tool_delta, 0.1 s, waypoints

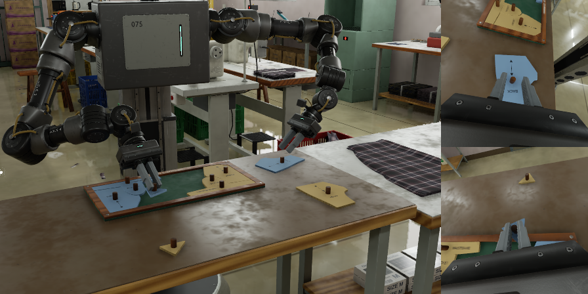R -180 488 1224, 45 66 -60, -80 0 -60, 13. L 214 506 1589, -65 68 -34, -47 0 88, 32. Camera 563, 0 30 95, 100 1 0

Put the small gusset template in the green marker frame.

R487503484483500514487 L500500501500499500500
